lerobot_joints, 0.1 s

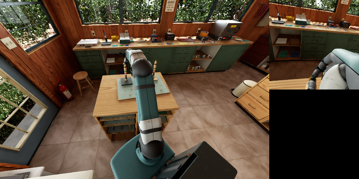R joints 23 37 71 25 46, 759 -259 255, 44 28 -85, 53 -85 0, 4, tips 18 32 107, 18 58 108, 7 45 64. Torso joints 649. Base. Camera 7 127 723, 58 -39 -71, -56 -83 0
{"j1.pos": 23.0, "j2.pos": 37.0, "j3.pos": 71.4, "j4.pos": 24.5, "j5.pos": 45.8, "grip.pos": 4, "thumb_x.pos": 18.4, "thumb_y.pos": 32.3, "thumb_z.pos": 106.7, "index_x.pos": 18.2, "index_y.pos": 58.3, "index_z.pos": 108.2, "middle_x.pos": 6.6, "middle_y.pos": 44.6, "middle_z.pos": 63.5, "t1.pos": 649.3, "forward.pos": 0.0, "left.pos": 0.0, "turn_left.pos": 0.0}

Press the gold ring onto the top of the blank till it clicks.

{"j1.pos": 22.8, "j2.pos": 37.0, "j3.pos": 71.5, "j4.pos": 24.3, "j5.pos": 45.9, "grip.pos": 3, "thumb_x.pos": 18.4, "thumb_y.pos": 32.3, "thumb_z.pos": 106.2, "index_x.pos": 18.7, "index_y.pos": 57.8, "index_z.pos": 107.8, "middle_x.pos": 6.6, "middle_y.pos": 44.6, "middle_z.pos": 63.8, "t1.pos": 649.3, "forward.pos": 0.2, "left.pos": 0.0, "turn_left.pos": 0.0}
